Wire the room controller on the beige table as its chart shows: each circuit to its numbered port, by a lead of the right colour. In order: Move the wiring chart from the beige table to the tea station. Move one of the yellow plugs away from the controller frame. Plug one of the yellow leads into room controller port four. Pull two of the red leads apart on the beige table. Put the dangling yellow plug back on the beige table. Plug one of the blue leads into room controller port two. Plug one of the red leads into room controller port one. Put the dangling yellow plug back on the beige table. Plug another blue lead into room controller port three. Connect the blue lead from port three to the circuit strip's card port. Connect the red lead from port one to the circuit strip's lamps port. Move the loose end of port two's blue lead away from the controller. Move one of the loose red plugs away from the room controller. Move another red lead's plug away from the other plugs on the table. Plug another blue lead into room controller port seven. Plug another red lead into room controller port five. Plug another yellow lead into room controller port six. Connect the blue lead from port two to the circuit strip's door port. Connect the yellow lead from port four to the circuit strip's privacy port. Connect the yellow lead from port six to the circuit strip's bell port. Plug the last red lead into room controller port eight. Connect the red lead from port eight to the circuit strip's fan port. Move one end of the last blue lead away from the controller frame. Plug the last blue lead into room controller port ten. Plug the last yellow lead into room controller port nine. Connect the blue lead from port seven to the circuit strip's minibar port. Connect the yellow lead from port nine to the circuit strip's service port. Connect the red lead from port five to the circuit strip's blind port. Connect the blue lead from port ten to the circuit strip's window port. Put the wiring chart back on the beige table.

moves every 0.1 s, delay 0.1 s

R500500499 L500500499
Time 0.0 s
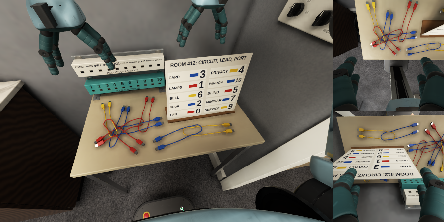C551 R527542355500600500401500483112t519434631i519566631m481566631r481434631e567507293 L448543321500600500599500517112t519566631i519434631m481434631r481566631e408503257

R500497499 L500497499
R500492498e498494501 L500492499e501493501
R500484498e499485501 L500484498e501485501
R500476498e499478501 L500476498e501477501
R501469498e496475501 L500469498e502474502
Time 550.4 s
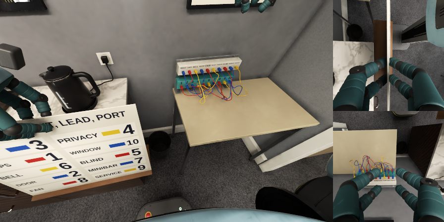C551 R551517346497599517401500485027t519478631i519521631m481521631r481478631e588508285 L438552280523597492519488403000t519506629i519494630m481494630r481507630e377530234

B510453496
L501499498 B511447495
B512443495
B513439495
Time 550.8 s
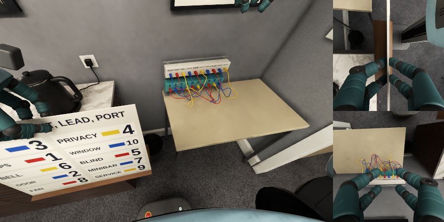C551 R551517346497599517401500485027t519478631i519521631m481521631r481478631e588508285 L438553279523597492519488403000t519506629i519494630m481494630r481507630e377530234

B514436494
B514433494
B515431494
B515431494
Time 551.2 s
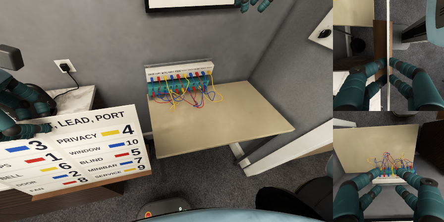C551 R550518346497599517401500485027t519478631i519521631m481521631r481478631e587508285 L437553279523597492519487403000t519506629i519494630m481494630r481507630e377530233

B515431494
B514433494
B514435494
B513438494
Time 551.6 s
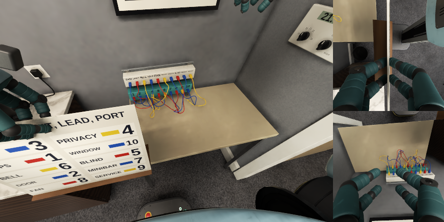C551 R550518346497599517401500485027t519478631i519521631m481521631r481478631e586508284 L437552279522597492519488403000t519506629i519494630m481494630r481507630e376530233

B513441495
B512446495
B510451495
B509457496
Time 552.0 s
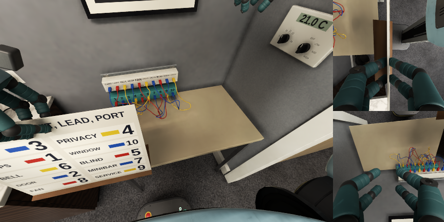C551 R550518346497599517401500485027t519478631i519521631m481521631r481478631e586507284 L437552279522597492519487403000t519506629i519494630m481494630r481507630e376530233

B508464497
B506471498
B504479498
B503486499
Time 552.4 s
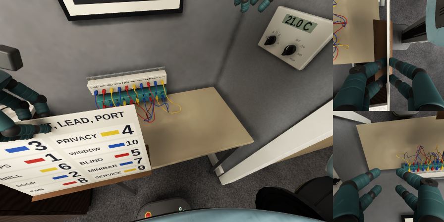C551 R550518346497599517401500485027t519478631i519521631m481521631r481478631e586507284 L437552279522597492519487403000t519506629i519494630m481494630r481507630e375530233

hold
B506497495
B517496486
B529493477
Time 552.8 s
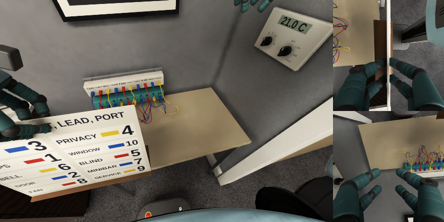C550 R550517346497598518401500484027t519478631i519521631m481521631r481478631e587508287 L438552280523597493519488403000t519506629i519494630m481494630r481507630e377530236

B539490469
B546488463
B549487460
B547487461
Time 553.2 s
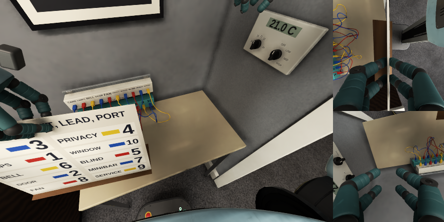C551 R550518346497599517401500485027t519478631i519521631m481521631r481478631e587508284 L438553280523597492519487403000t519506629i519494630m481494630r481507630e377530233

B543488465
B535491472
B524494480
B511497490
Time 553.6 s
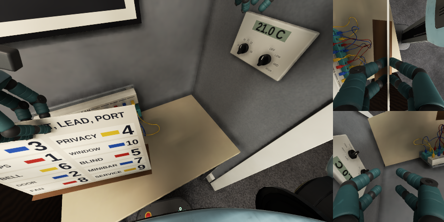C551 R550518345497599517401500485027t519478631i519521631m481521631r481478631e587507283 L438552278522597492519487403000t519506629i519494630m481494630r481507630e376530231

hold
hold
hold
hold
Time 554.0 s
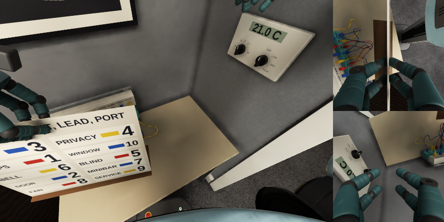C551 R550517346497598517401500484027t519478631i519521631m481521631r481478631e587508285 L438552279523597492519488403000t519506629i519494630m481494630r481507630e377530234

hold
hold
hold
Lt500478487i500535473r500465473
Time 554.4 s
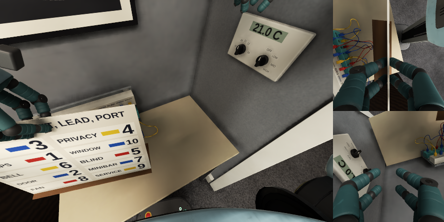C551 R550518346497599517401500485027t519478631i519521631m481521631r481478631e587507284 L437553279523597492519487403000t519506629i519494630m481494630r481507630e376530233

hold
hold
hold
L511500504500499500500
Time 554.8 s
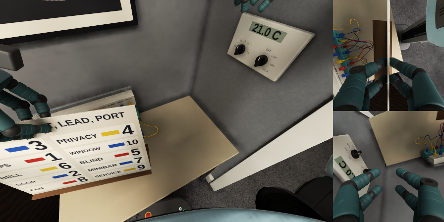C551 R550517346497599517401500485027t519478631i519521631m481521631r481478631e587508285 L437552279523597492519488403000t519506629i519494630m481494630r481507630e377530234

L522501507500497500500
L538502512500495500500
L550503517500493500500
L558505520500493500500e526470536
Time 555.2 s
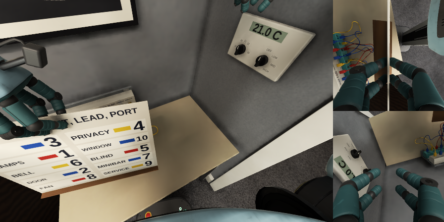C551 R550517346497599517401500485027t519478631i519521631m481521631r481478631e587508285 L448554283522597493524487404000t519506629i519494630m481494630r481507630e381524241

L561505521500492499500e531470536
L560506521501492499500e535473536
L559506522501492499500e538477536
L558508524501493498500e541481536
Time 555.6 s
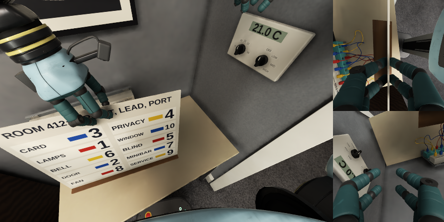C551 R550518346497599517401500485027t519478631i519521631m481521631r481478631e587507284 L468556291522597495533487406000t519506629i519494630m481494630r481507630e392514253

L557510526501494498500e543485536
L556512528501495499500e545489535
L555513529501495499500e548493534
L554513529501495499500e549497532
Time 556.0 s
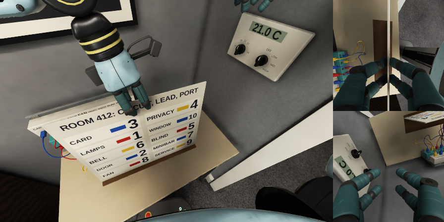C551 R550518346497599517401500485027t519478631i519521631m481521631r481478631e587508284 L487560301523597496538487409000t519506629i519494630m481494630r481507630e408510266

L554513529501495499500e551501529
L553514529501495499500e552505527
L551516530501496499500e552509524
L545520531502497498500
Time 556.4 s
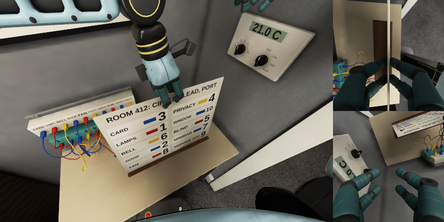C551 R550518346497599517401500485027t519478631i519521631m481521631r481478631e587508284 L506565311523597497544487411000t519506629i519494630m481494630r481507630e426511275

L538524533
L532527534
L528529534501499499500
L519534532
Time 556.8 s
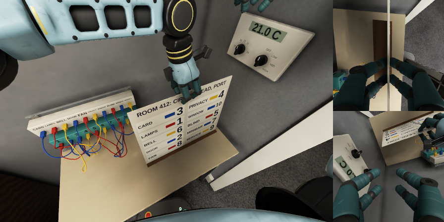C551 R550518346497599517401500485027t519478631i519521631m481521631r481478631e586507284 L518575323524597497545487411000t519506629i519494630m481494630r481507630e441518282

L510538528
L502539521e513524510
L497536514e506519507
L496528507e502513505
